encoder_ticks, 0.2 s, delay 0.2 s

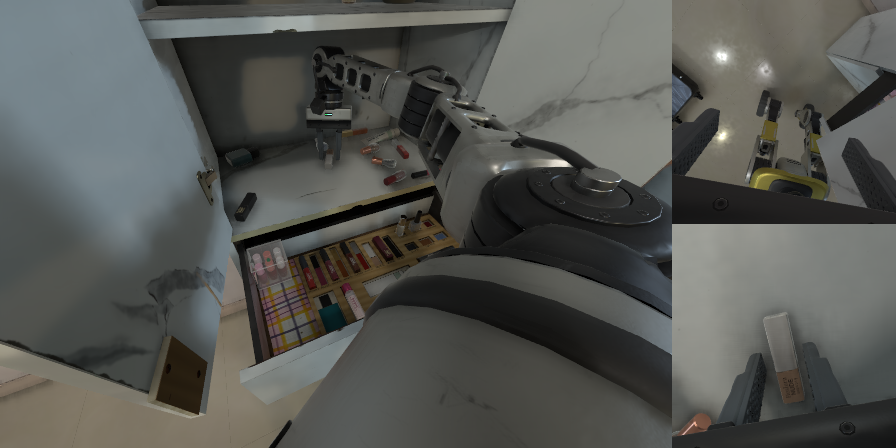R joints 84 57 -76 47 -92 102 43, 486 -506 992, -10 14 -99, 80 60 0, 34. L joints 138 36 -101 90 -50 107 -119, 385 165 1270, 0 -2 -100, 9 -100 2, 110. Torso joints 439. Base. Head -50 45. Camera 92 -62 1315, 45 -54 -71, -77 -64 0
3005,2694,1183,2578,1004,3203,2539,34,3618,2463,900,3067,1474,3269,693,110,439,0,0,2048,1478,2560

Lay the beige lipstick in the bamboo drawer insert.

3004,2694,1183,2578,1004,3202,2539,17,3618,2463,900,3067,1474,3269,693,110,439,0,0,2048,1480,2559
